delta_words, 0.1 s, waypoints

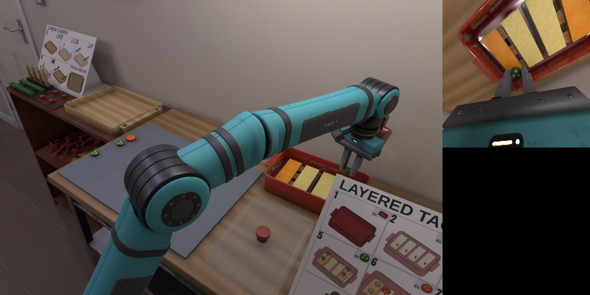R 384 516 651, -1 100 0, -57 -1 82, 22. Camera 620, 2 57 82, 100 -3 0

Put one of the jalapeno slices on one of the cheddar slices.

R right 15 down 13 near 6 tipaway 0 close 2
